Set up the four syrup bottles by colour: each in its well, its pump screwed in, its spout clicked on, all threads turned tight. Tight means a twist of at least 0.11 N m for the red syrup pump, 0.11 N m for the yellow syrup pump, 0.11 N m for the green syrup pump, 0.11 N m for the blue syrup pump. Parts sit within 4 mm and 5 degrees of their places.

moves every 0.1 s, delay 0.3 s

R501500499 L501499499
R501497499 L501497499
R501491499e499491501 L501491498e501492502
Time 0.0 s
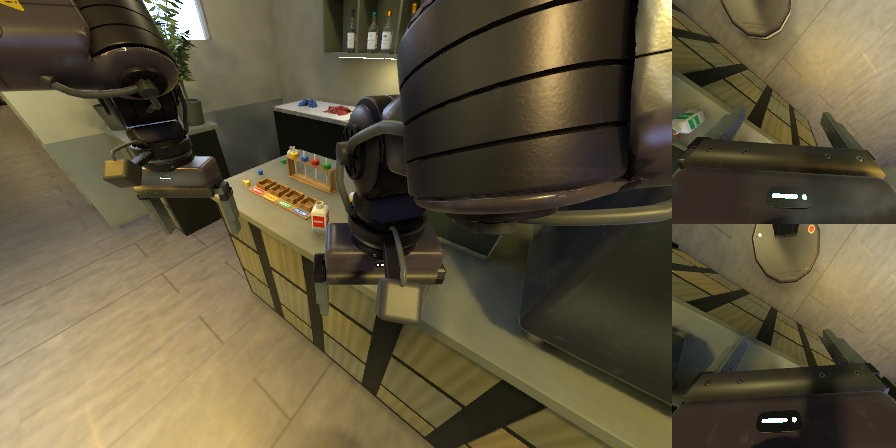C539 R511570289500600500400500500110e582489252 L439567326500600500400500500110e404498259

R501483498e499483502 L501483498e500483502
R500477498e499478501 L500476498e502478501
R500475498e498478499 L500474498e504477501
R501476499e499479499 L501476499e503478502
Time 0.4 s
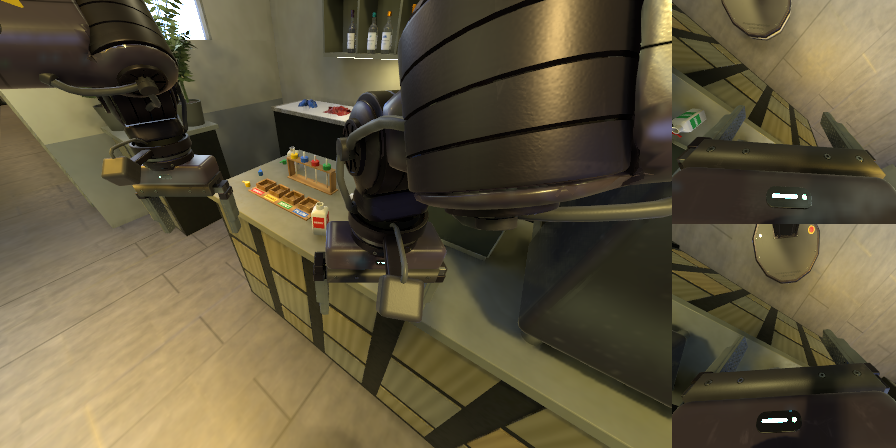C539 R511570289500600500400500500110e582490251 L439567326500600500400500500110e405499259

R501479499e499480501 L501479499e502480502
R501480499e499480501 L501480499e501481502
R501480499e499480501 L501480499e501480502
R501481499e499480502 L501481499e501480502
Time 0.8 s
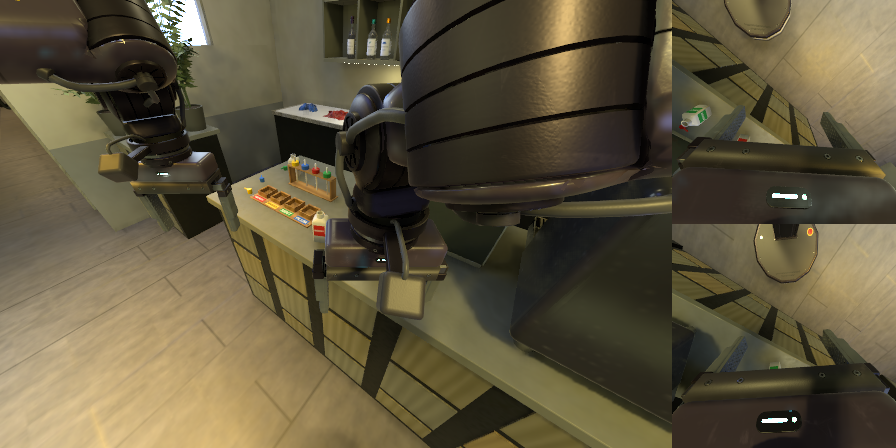C539 R511569289500600500400500500110e582490251 L439566326500600500400500500110e405499259

R501486498e499481505 L501486498e498483503
L501493498
R500499499
hold
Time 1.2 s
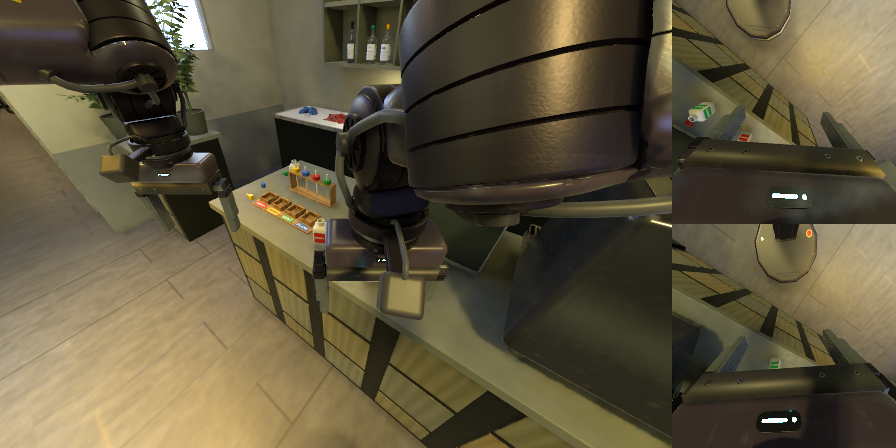C539 R511569289500600500400500500110e582490251 L439566326500600500400500500110e405499258

hold
hold
hold
B503503496
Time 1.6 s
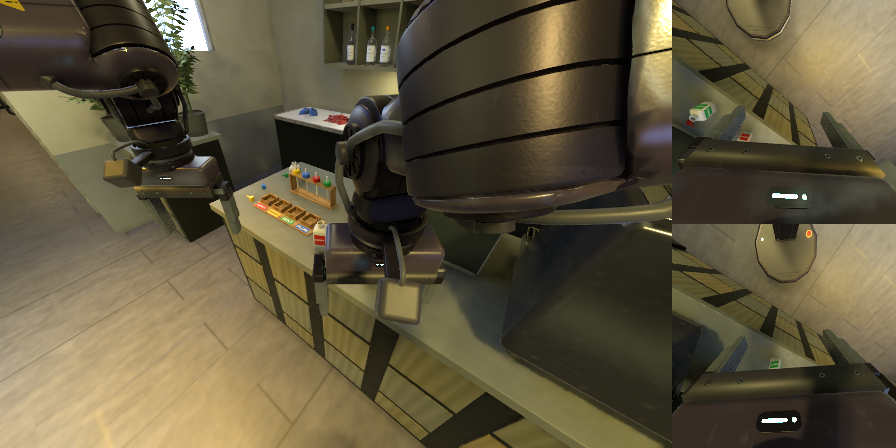C539 R511570289500600500400500500110e582489252 L439567326500600500400500500110e405498259

B510509489
B517515481
B523521474
B529526468
L497501501 B535530462
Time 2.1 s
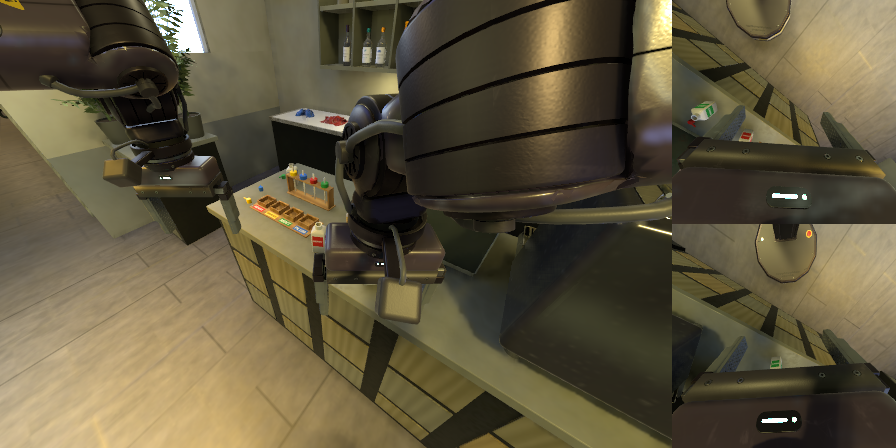C539 R510570290500600500400500500110e581489254 L439567326500600500400500500110e404498259

B540534456
B544537451
B548540448
B550542445
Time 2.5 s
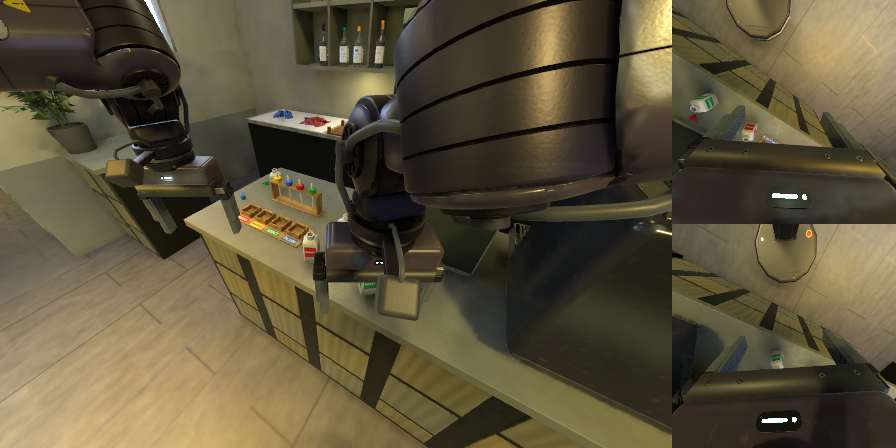C539 R510570290500600500400500500110e583489252 L439567327500600500400500500110e406498256

B552543444
B552543443
B552543443
B550542445
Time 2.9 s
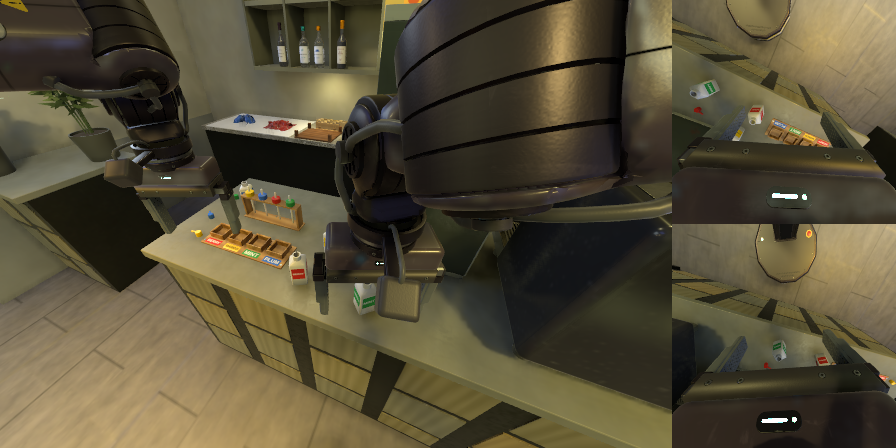C539 R511570290500600500400500500110e583489252 L439567326500600500400500500110e406498255

B548540448
B544537451
B540534455
B536530461
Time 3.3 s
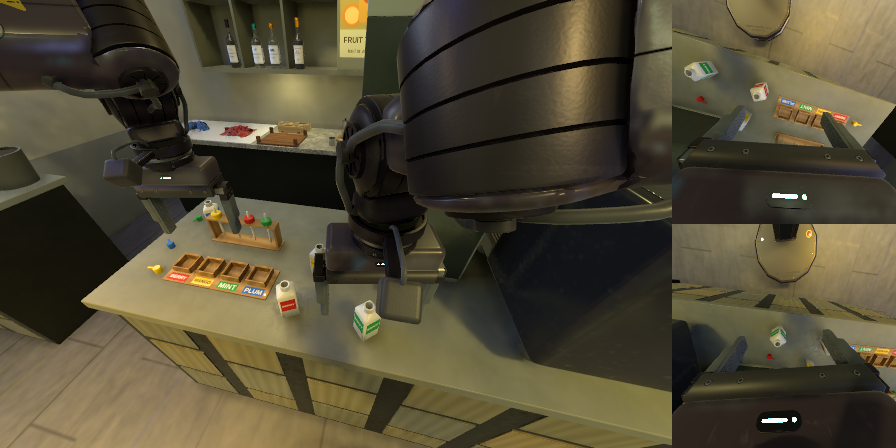C539 R511570289500600500400500500110e584489251 L439567326500600500400500500110e407498254

B530526467
B524521474
B517515480
B510509488
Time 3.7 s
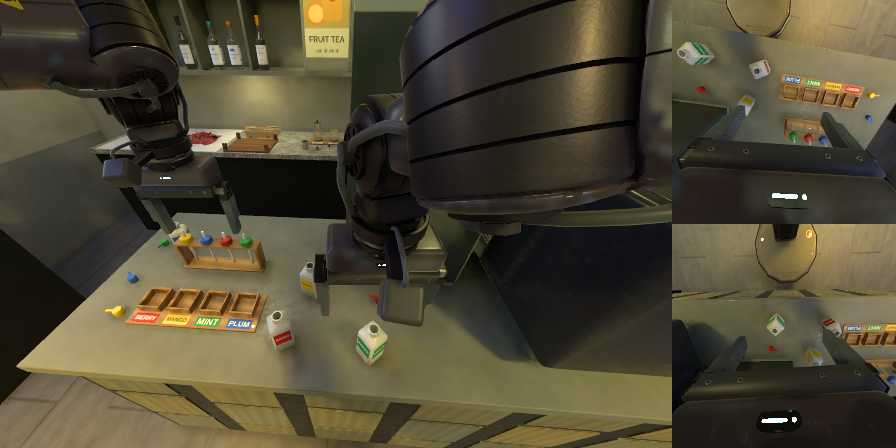C539 R511570289500600500400500500110e584489250 L439567326500600500400500500110e406498255

hold
hold
hold
hold
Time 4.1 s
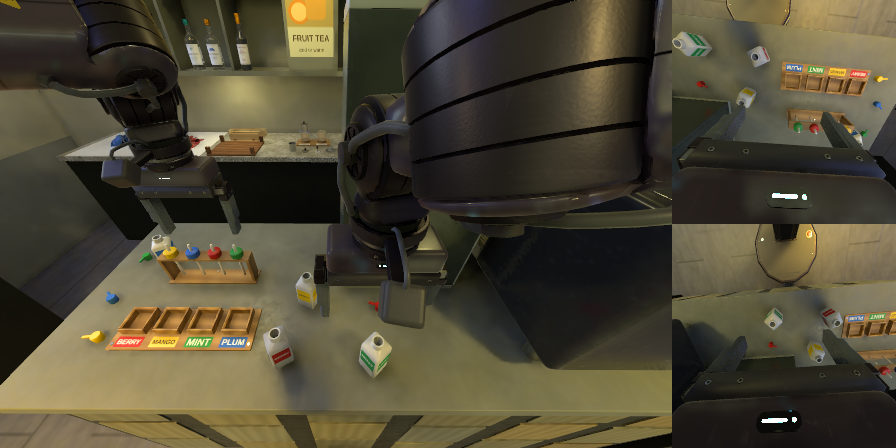C539 R511570289500600500400500500110e583489250 L439567325500600500400500500110e405498257

hold
hold
hold
hold
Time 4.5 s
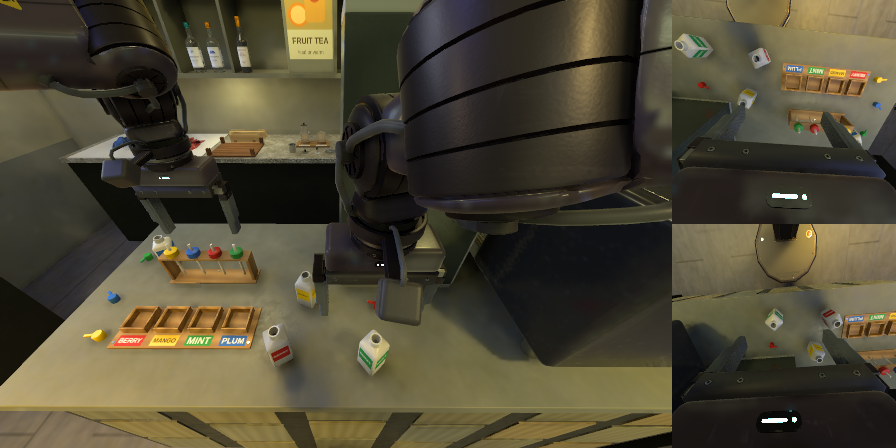C539 R510570289500600500400500500110e581489253 L439567326500600500400500500110e404498259

hold
R510503502500505500500e505504507
R520507509500512500500e513510514
R531512516500518500500e521517518
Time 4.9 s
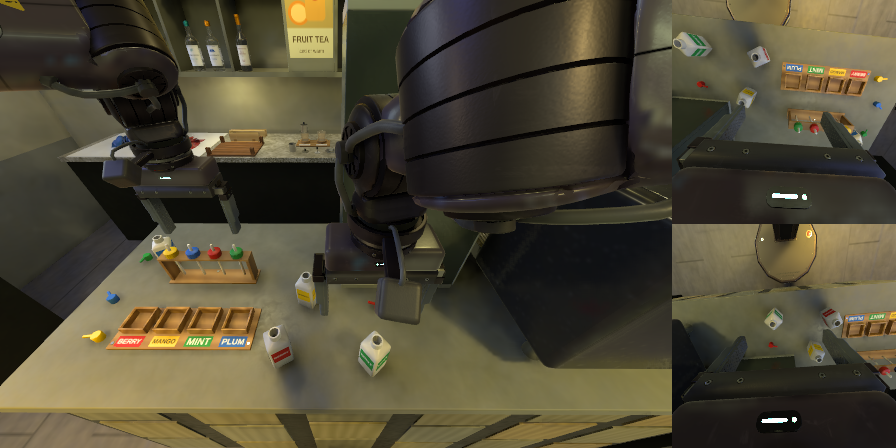C539 R510570289500600500400500500110e582489252 L439567326500600500400500500110e405498258

R539515520500523500500e524518513
R544516521500526500500
R545516521501527500500 L501499498
R544517521501527499500
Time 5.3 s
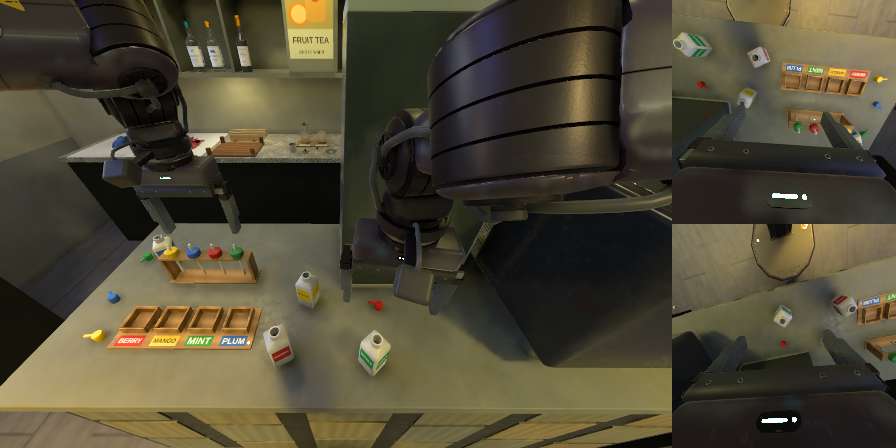C539 R520574295500600500402500521110e588493257 L439567326500600500400500500110e405498259

R544517521500527499500
R544517522500528499500
R544517524501528499500e515513500
R545517524501528499500
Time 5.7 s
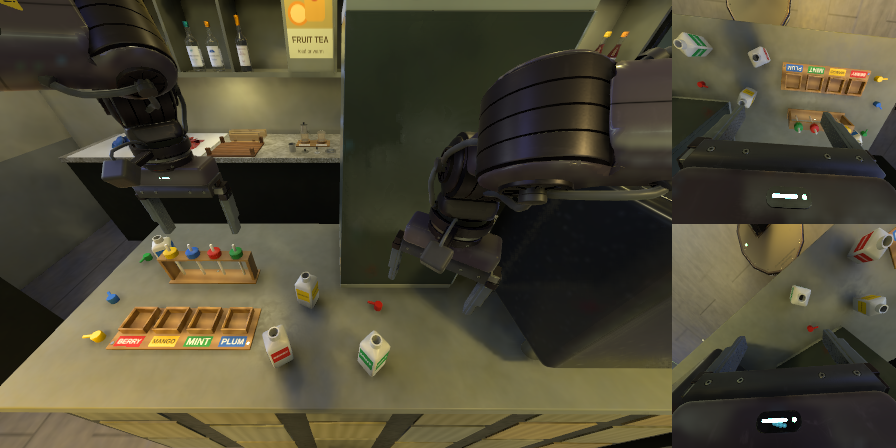C539 R539582305500600500419500558110e598501258 L439567326500600500400500500110e404498259

R545516523501527500500
R545516522501527500500
R544516522501527499500
R541515521500526499500
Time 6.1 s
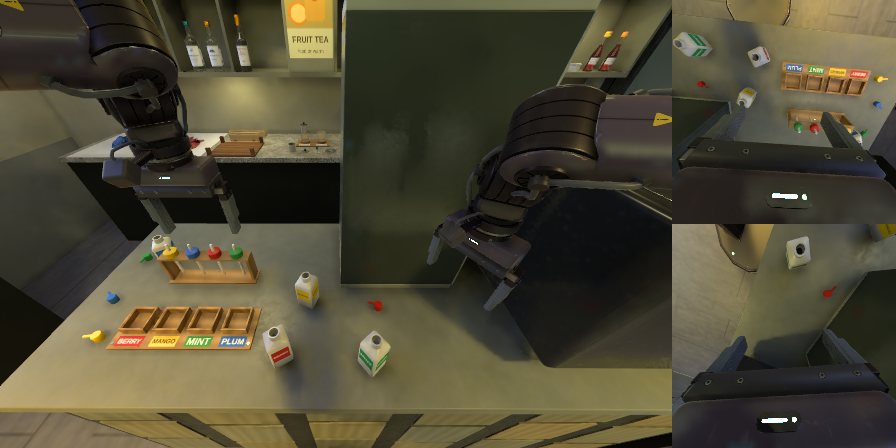C539 R559590315500600499451501587110e606507258 L439567326500600500400500500110e404498259

R535513519501523499500e502507507
R526510514501517499500
R516506508501510500500
R507502503501505500500
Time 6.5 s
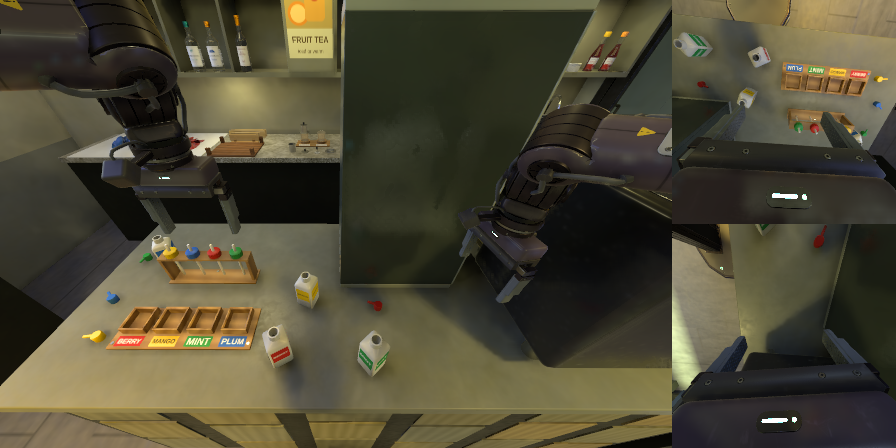C539 R578597325500600499488501599110e611514259 L439567326500600500400500500110e404498259

R502499500
hold
hold
hold
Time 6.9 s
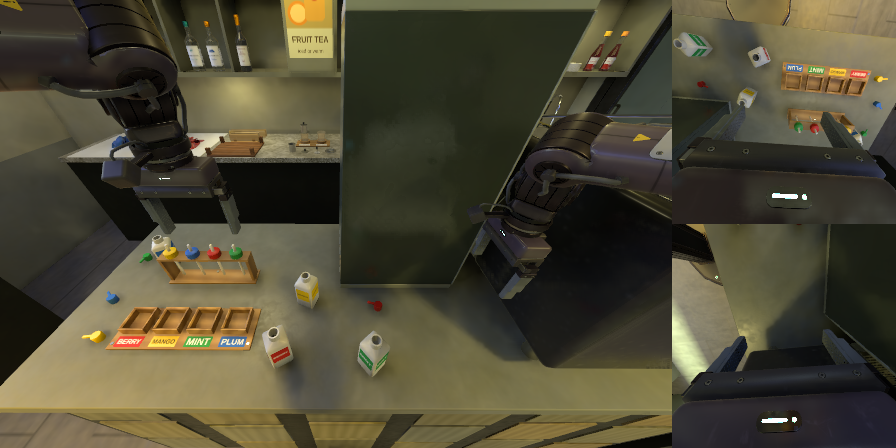C539 R584600329500600500502500600110e612516260 L439567326500600500400500500110e404498258

hold
R499499498
R498498498
hold
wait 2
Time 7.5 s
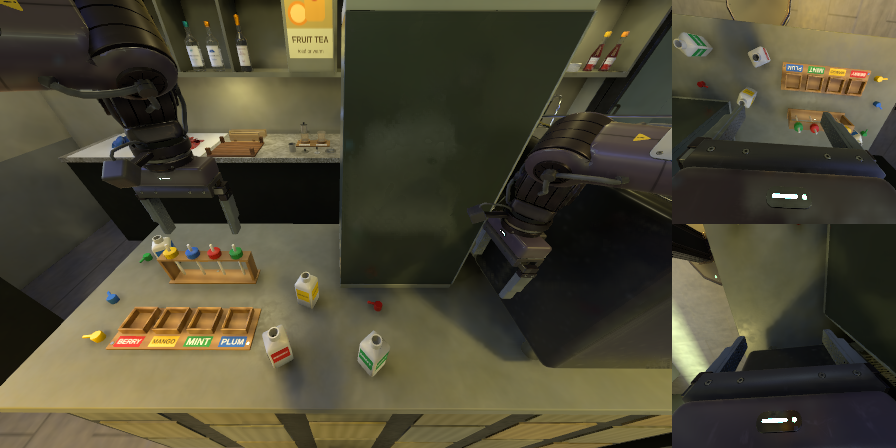C539 R584600329500600500502500600110e612516260 L439567326500600500400500500110e404498258

hold
L498499498
L496498498501500499500
L493497498502501498500
L490495498502501498500
R499499498 L488495498503502498500e496499491
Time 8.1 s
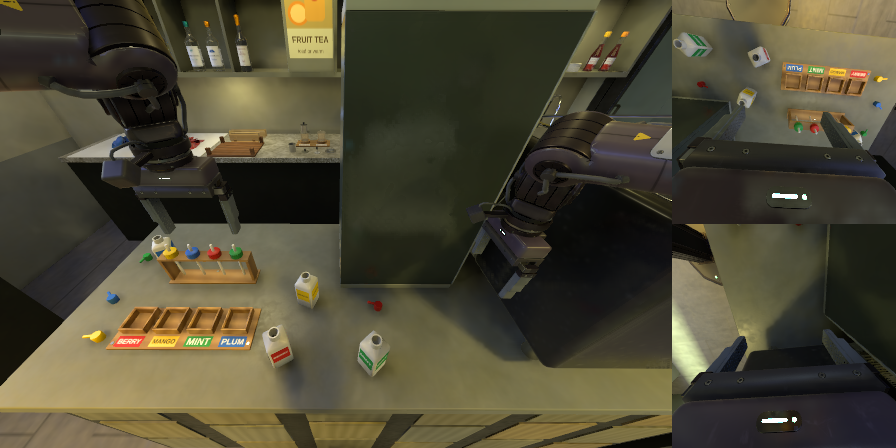C539 R584600329500600500502500600110e612516260 L438567326500600500400500500110e404498258

L486494497503502497500e493500487
L485493496504503496500e490502486
L483494496505503496500e488504484
L482494495505503495500e486506482
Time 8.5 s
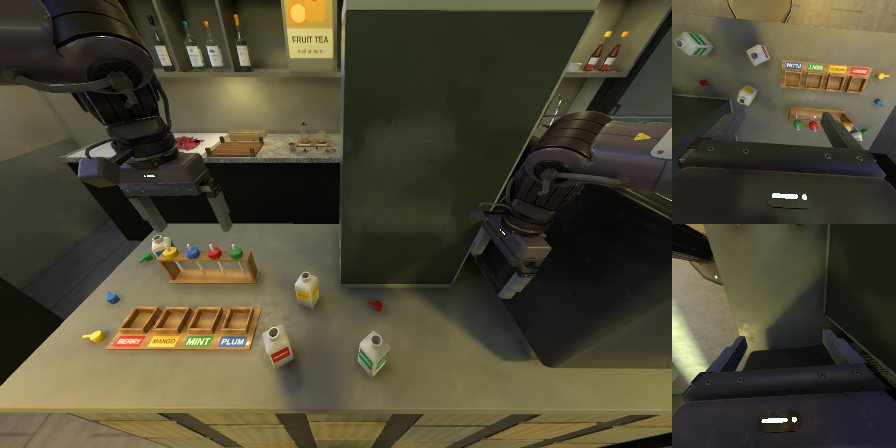C539 R584600328500600500502500600110e612516260 L435566326503600503400503502110e401499254

L482494494506504495500e485508481
L483495494507506494500e484510480
L484497493507507493500e483513479
L486498493508507492500e482516479
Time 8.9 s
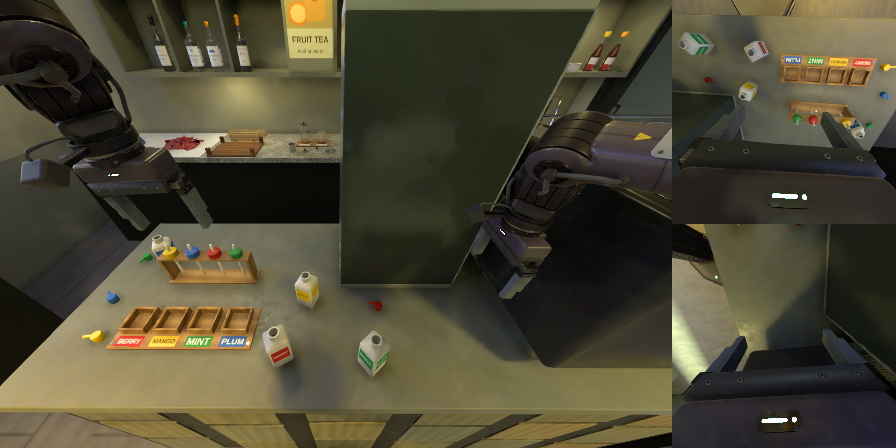C539 R584600328500600500502500600110e612516260 L428563324510599509401510507110e394501246

L489499493508508492500e481519479
L493500493509510491500e482522481
L498501494510512491500e482525482
L503502495511513491500e482529485
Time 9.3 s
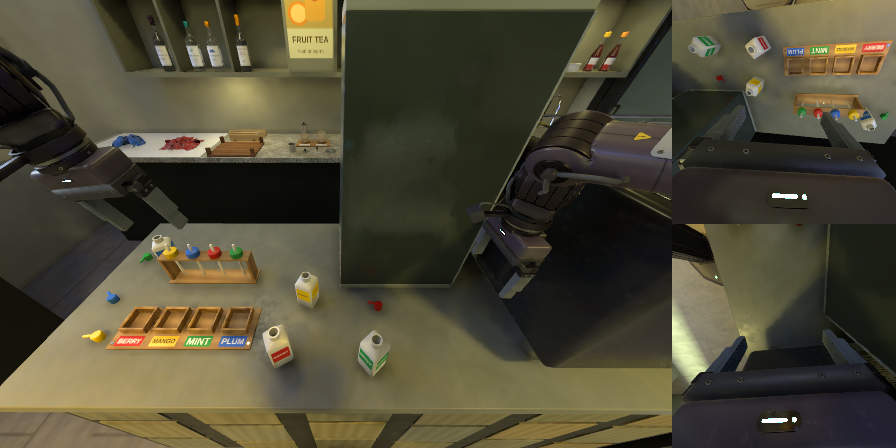C539 R584600329500600500502500600110e612516260 L421561322522596519403519518110e386507235

L508503496513515490500e482533488
L514503497514516490500e484534491
L520502497514517490500e486535496
L525501498514518490500e487536502
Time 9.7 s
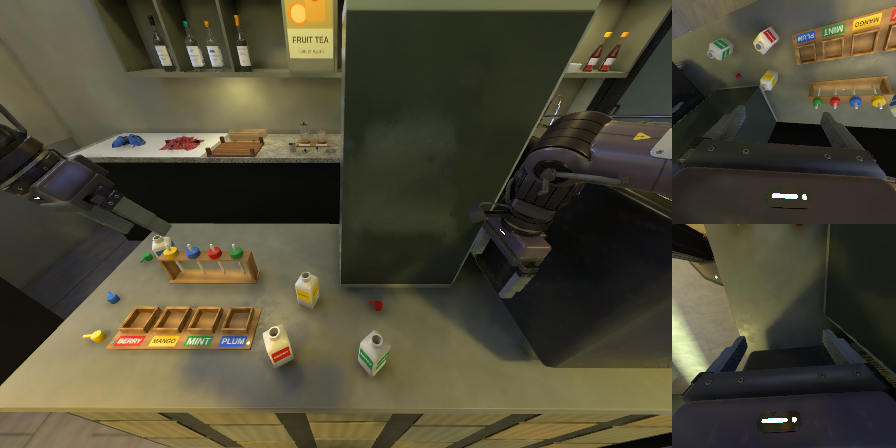C539 R584599329500600500502500600110e612516260 L420562320539588527412528538110e378519227

L529501498515519491500e489536506
L532502498515519492500e491535511
L533503498514518493500e494533516
L533505497513518494500e496530520
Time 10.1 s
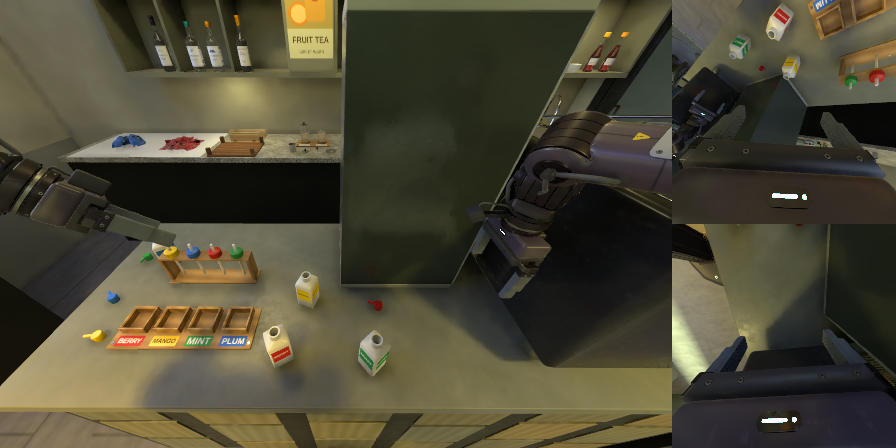C539 R584599329500600500502500600110e612516261 L428563320560573532430529566110e371535225

L534508496511518496500e498528525
L536509496511517498500e500525529
L536512495510517499500e502521530
L537512494510518501500e505515533
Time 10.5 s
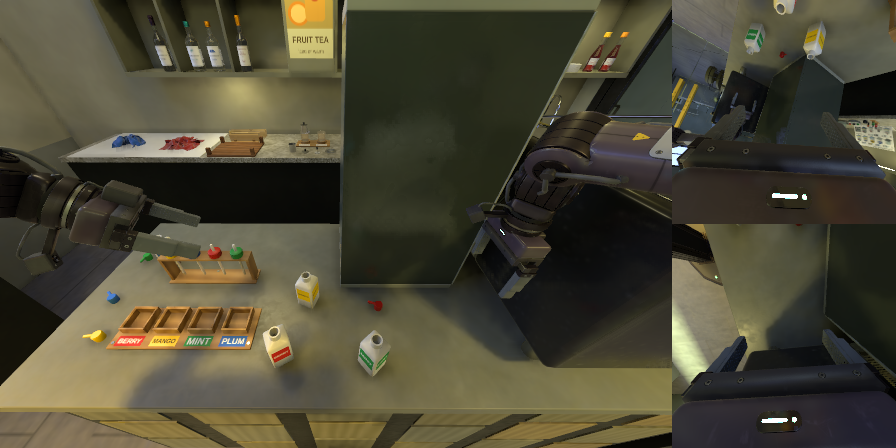C539 R584600329500600500502500600110e612516260 L442565320576559526456518588110e368550230

L538512492510519503500e507508536
L538512489510519505500e509503537
L536513487510519506500e510497535
L533515486510519507500e512492533
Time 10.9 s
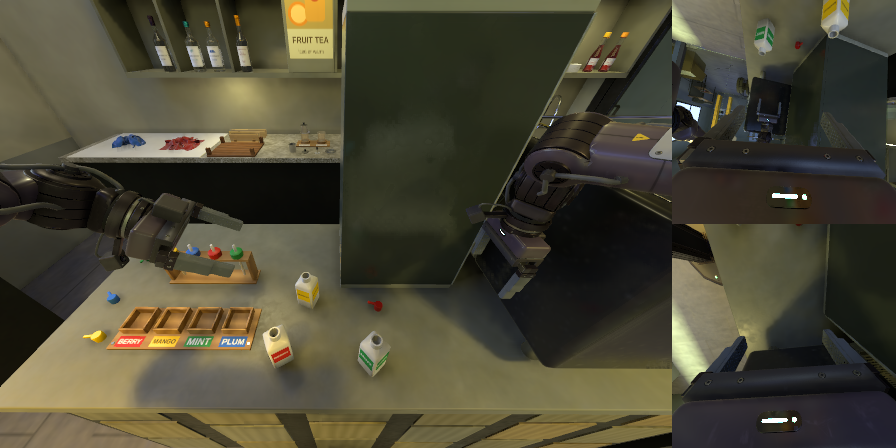C539 R584600329500600500502500600110e612516260 L458570318583555513482504598110e369558243

L530515485511519508500e513489532
L526516485511519509500e515486531
L521518485510518511500e516480529
L515520486510517512500e517477525
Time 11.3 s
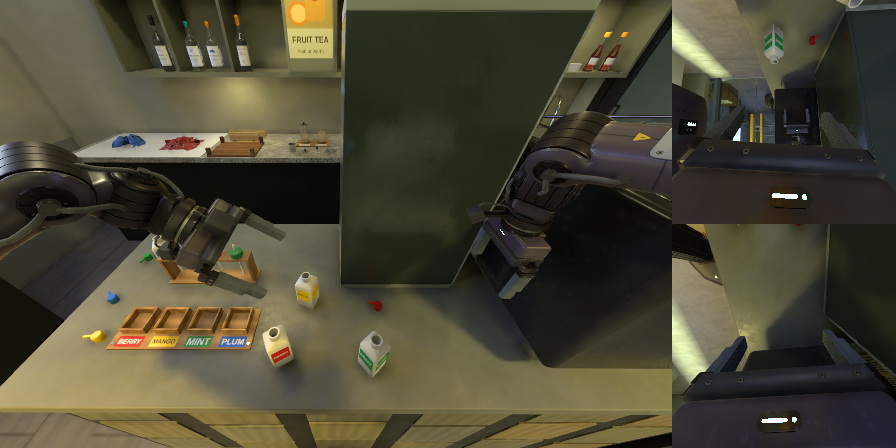C539 R584600329500600500502500600110e612516260 L474576313579561498512488599110e373557258

L510520488510517512500e517476522
L504519490510516513500e517474519
L499519492510515513500e517473515
L494518494509514513500e517472511
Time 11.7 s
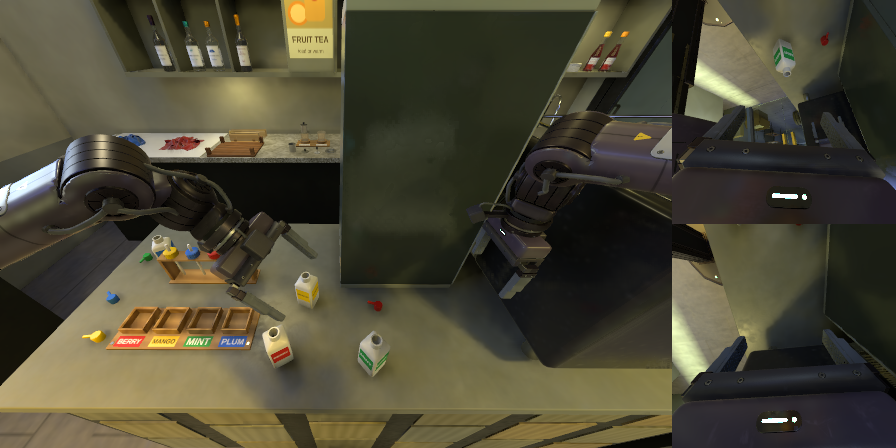C539 R584600328500600500502500600110e612516260 L484584307566574488542477588110e379549270

L490517497508512514500e517472509
L487515499508511514500e517473507
L484513500507510513500e516474504
L483511502507509512500e515475501
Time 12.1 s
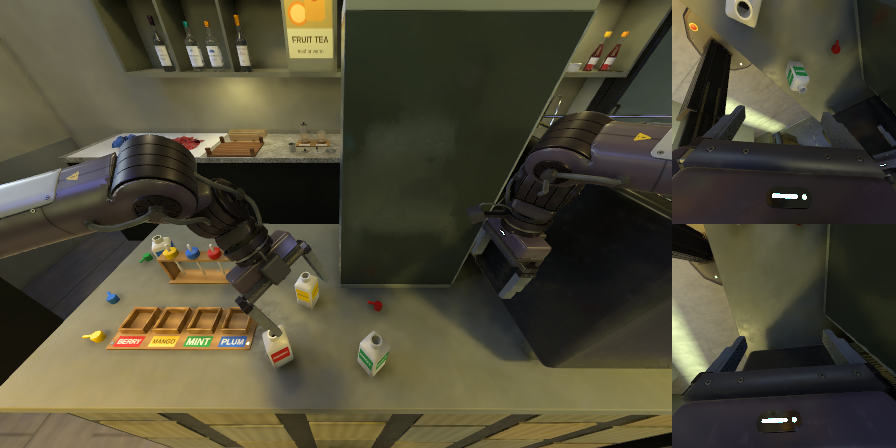C539 R584600328500600500502500600110e612516260 L484593304546588486566476571110e386537276

L482509503506507512500e514477500
L481506503505506511500e513480499
L481504503505506510500e512482498
L482503504504505509500e511484498
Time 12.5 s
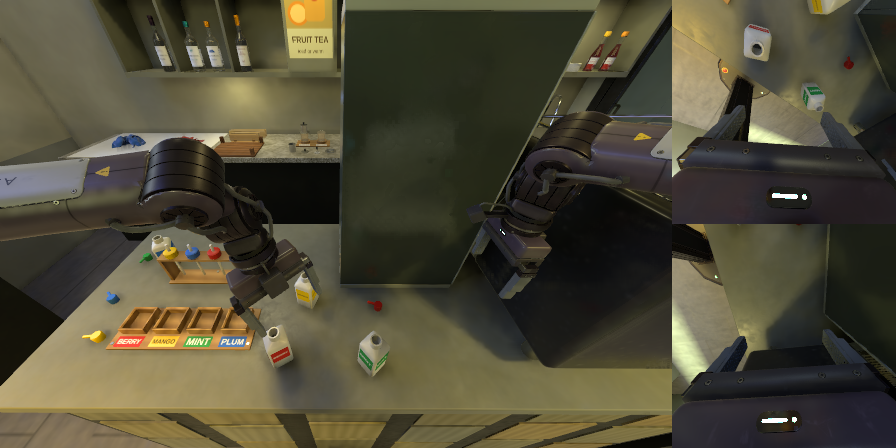C539 R584600328500600500502500600110e612516260 L478600305526596491580484557110e392525277

L484502504503503508500e510486498
L486501503503503507500e509488498
L488500502503502505500e507491498
L491500501502502504500e505493499
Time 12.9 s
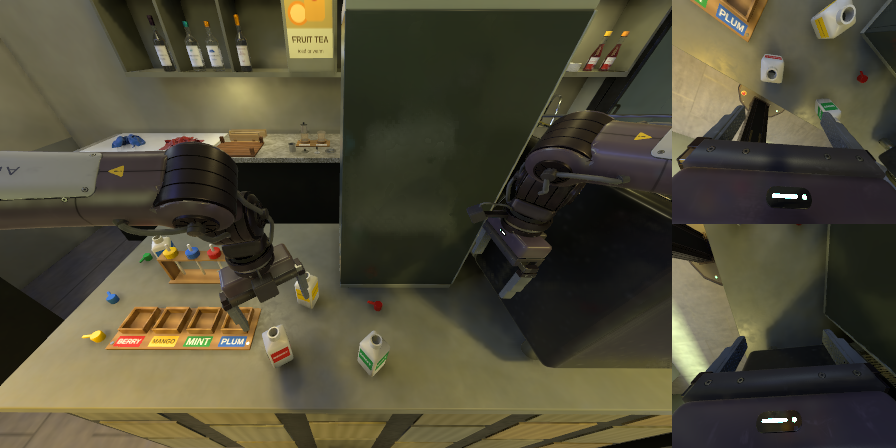C539 R584600328500600500502500600110e612516260 L470602307510599496587494549110e397517276

L494500500e504496501
L497500500500500501500e503498501
hold
hold
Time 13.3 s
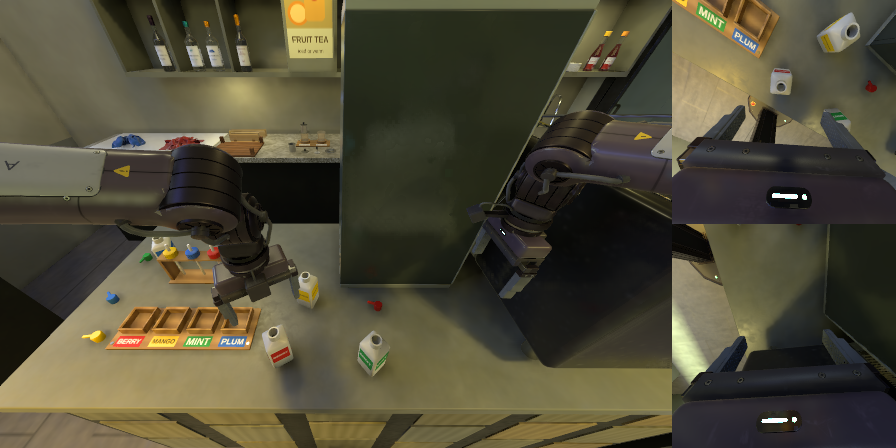C539 R584600328500600500502500600110e612516260 L465602309501600500589499546110e400513274

L499499498
hold
R499499499 L499503498500500500466
R498499500 L499510499
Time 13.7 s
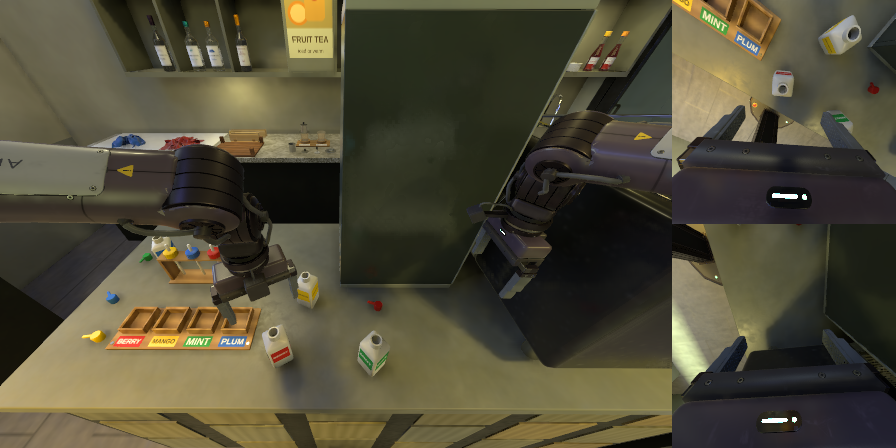C539 R584600328500600500502500600110e612516260 L464602309500600500589500546110e400512274

R498500501 L498519500
L497528501
L496535501501500500500
L496538501
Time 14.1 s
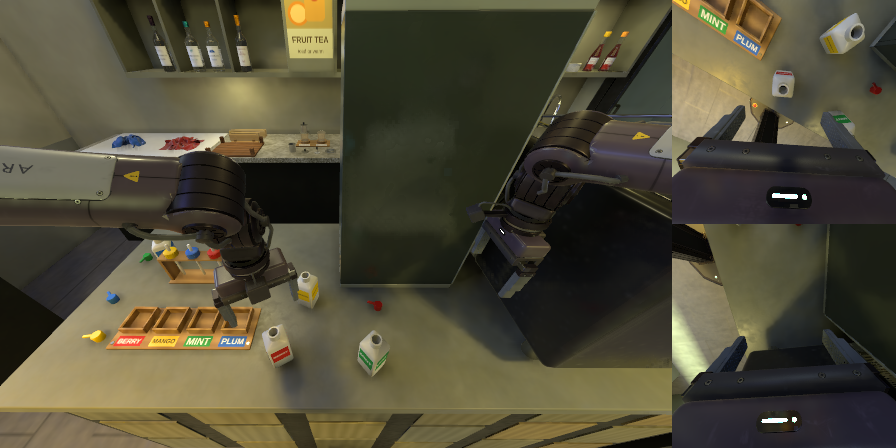C539 R584600329500600500502500600110e611516260 L464606309500600500589500546110e400513275

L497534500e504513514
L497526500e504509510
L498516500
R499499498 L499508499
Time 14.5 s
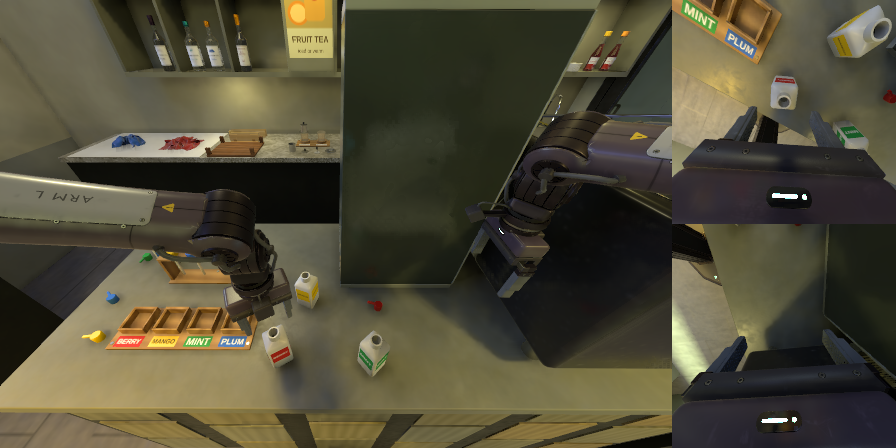C539 R584600329500600500502500600110e611516260 L463621310500600500589500546076e401520281

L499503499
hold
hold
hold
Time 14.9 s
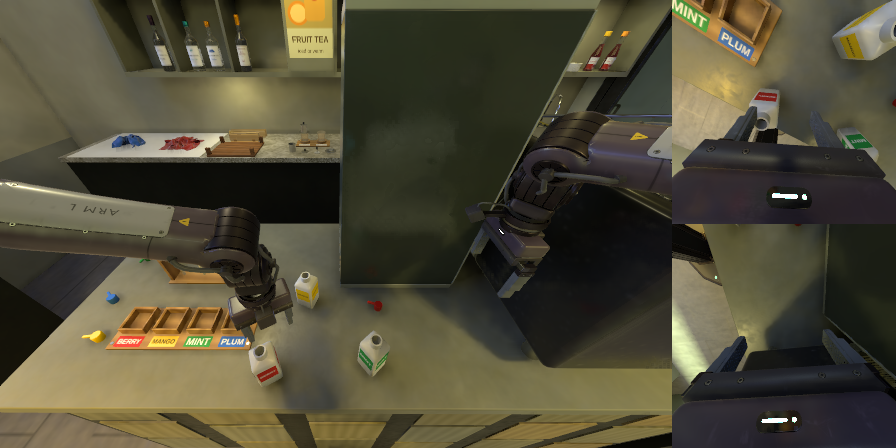C539 R584600329500600500502500600110e611516260 L462628310500600500589500546076e402523284

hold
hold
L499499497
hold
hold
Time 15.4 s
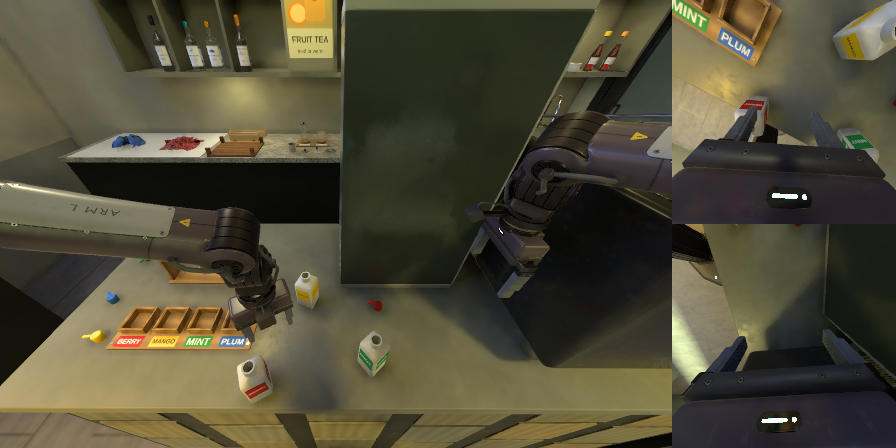C539 R584600329500600500502500600110e611516260 L462628310500600500589500546076e402523284

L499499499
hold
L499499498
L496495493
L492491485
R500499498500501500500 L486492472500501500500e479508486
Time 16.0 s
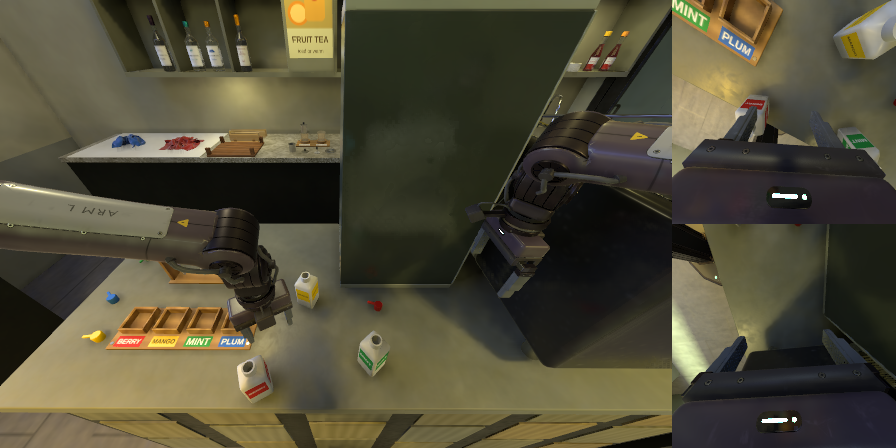C539 R584600329500600500502500600110e611516260 L462628310500600500589500546076e401523284

L482497462e471514482
L482503465e476511483
L487507474500501500500
L493507485
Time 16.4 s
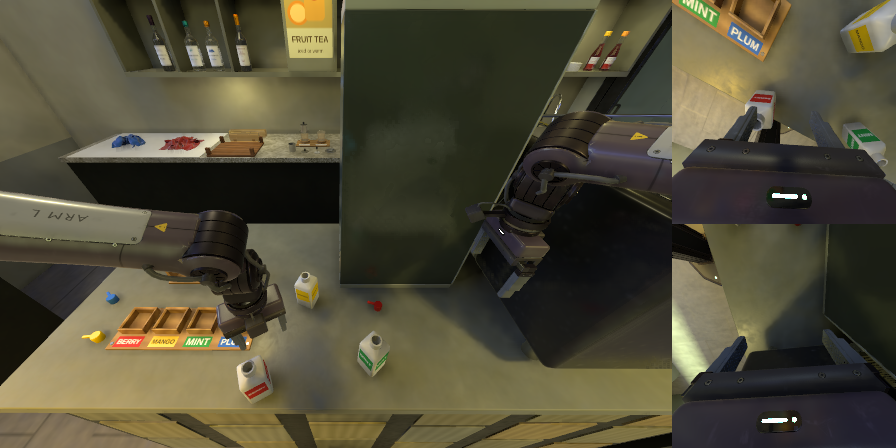C539 R584600329500600500503500600110e611516260 L459625303500600500589500545076e396524279

R500500500 L498504495
hold
hold
hold
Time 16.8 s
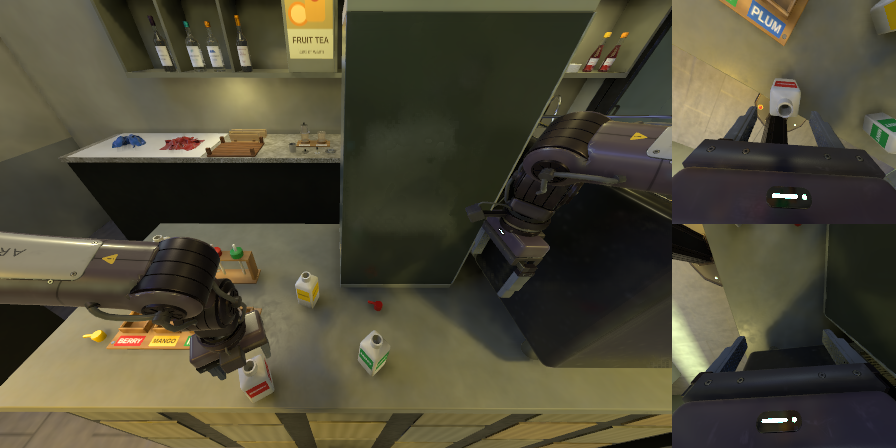C539 R584600329500600500503500600110e612516261 L453627292500600501590500544076e389528274

hold
hold
L499507499
L500515499500499500500e501513509
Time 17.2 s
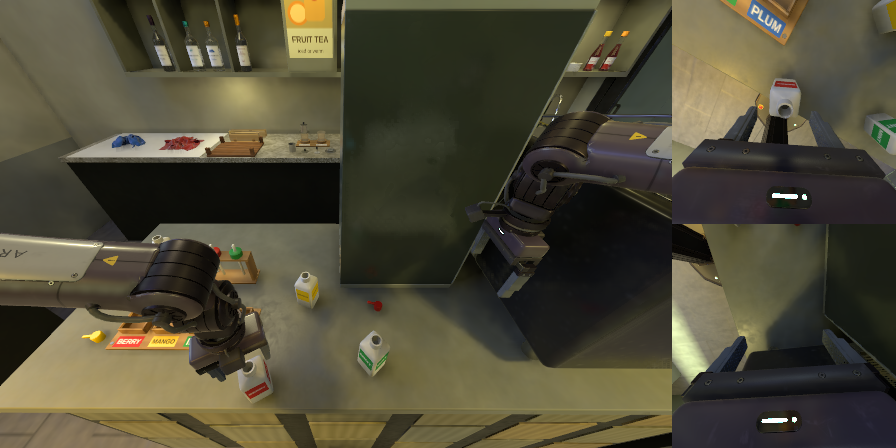C539 R584600329500600500503500600110e611516261 L453628292500600500590500544076e388528274

L500524499e499521512
L499530499e500527513
L499529499e499527511
L499524499
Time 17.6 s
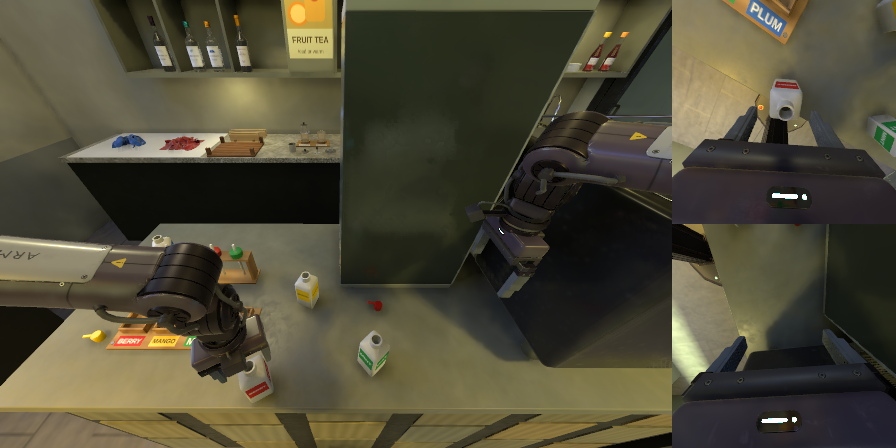C539 R584600329500600500503500600110e611516261 L453631292500600500590500544076e389530276

L500517498
L500510499e500511503
L500505499
hold
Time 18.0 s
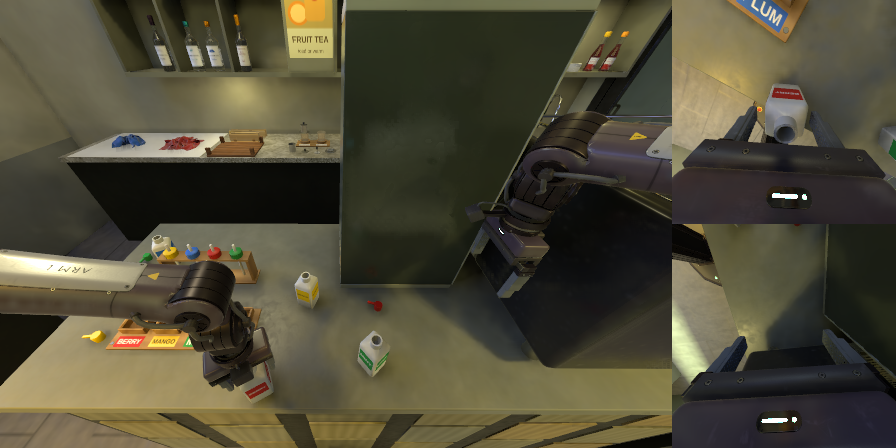C539 R584600329500600500503500600110e611516260 L453644292500600500589500545076e389541280

hold
L499499499500499500473
hold
L500499499
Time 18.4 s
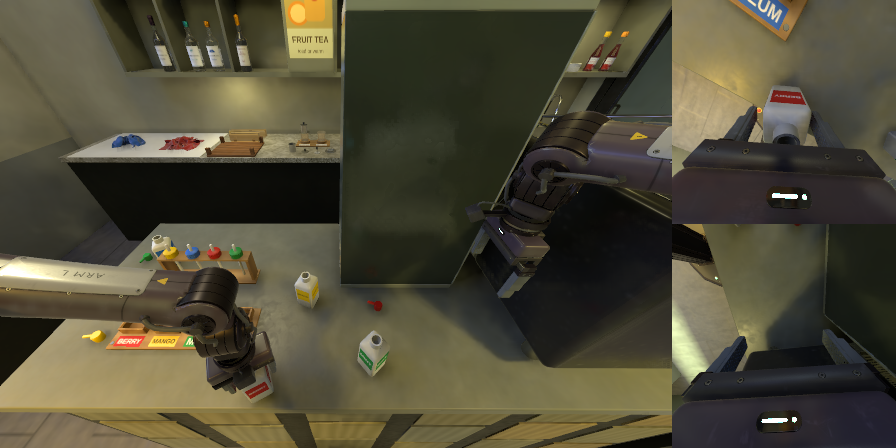C539 R584600329500600500503500600110e611516261 L453647292500600500589500545076e389544281

hold
hold
hold
hold
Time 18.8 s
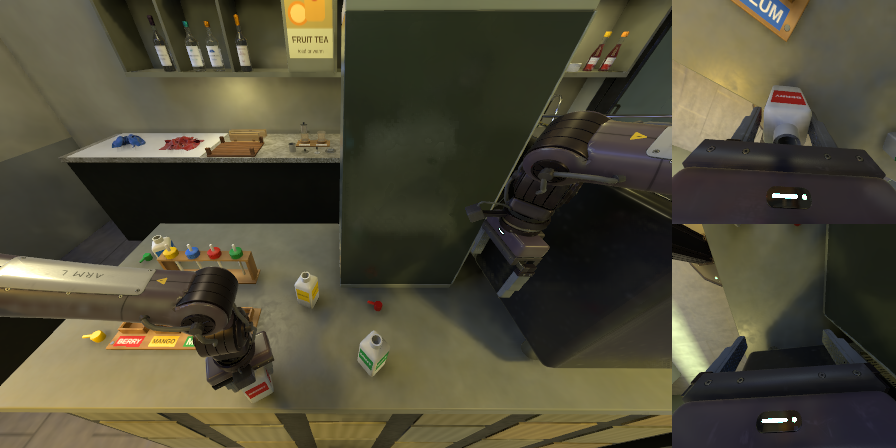C539 R584600329500600500503500600110e611516261 L453646292500600500589500545056e389544281

L500500499500500499494
hold
hold
hold
hold
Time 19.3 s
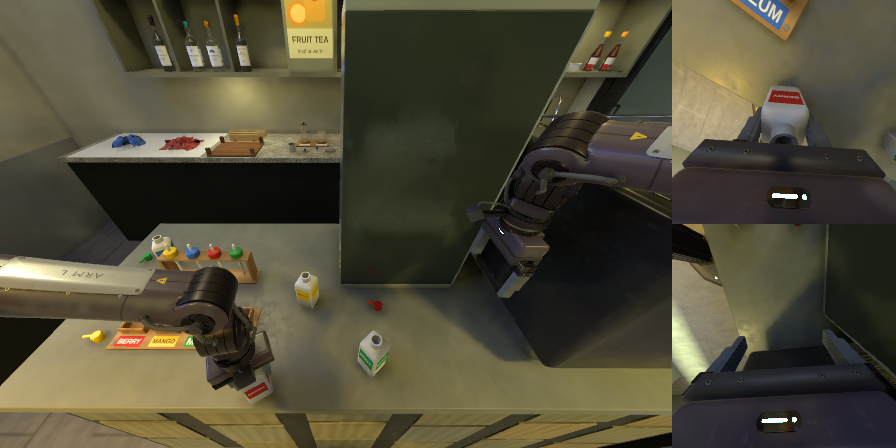C539 R584600329500600500503500600110e611516261 L453646292500600500589500545054e388544281

hold
L499490499500501500500
L496481500500502500500
L483476505500504500500
L469476511500506500500
L459481515500506500500
L454488517500507500500
